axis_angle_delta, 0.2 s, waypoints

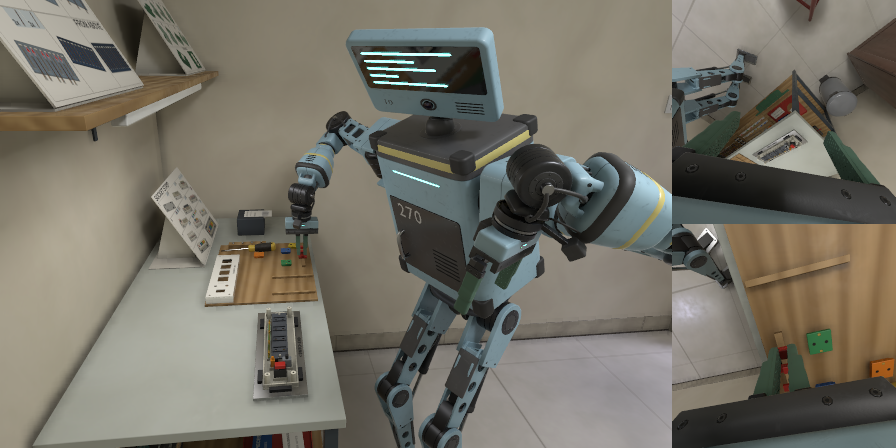R 211 -480 64, 1 0 -100, 91 -41 1, 11. L 341 401 363, 5 -25 -97, 98 18 0, 110. Base. Camera 881 819 715, -50 -79 -35, -85 52 2

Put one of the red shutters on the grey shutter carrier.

right position: 1.9 2.7 2.1; rotation: 0.99 0.12 0.00 0.5; gripper: 0.0
left position: 0.0 0.0 0.0
base: 0.0 0.0 0.0
